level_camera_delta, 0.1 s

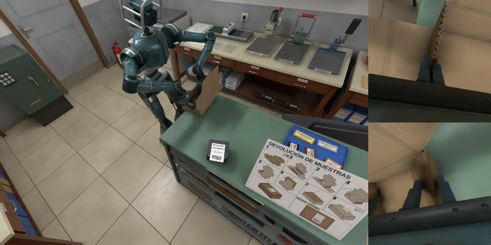R -18 863 865, 52 85 -11, -59 26 -76, 34. L 110 913 1069, 39 88 -28, -59 0 -81, 3. Base. Camera 1786, -8 76 64, 100 10 0

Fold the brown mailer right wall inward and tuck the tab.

R500520498486500513493 L498509501500503502498 B500500500
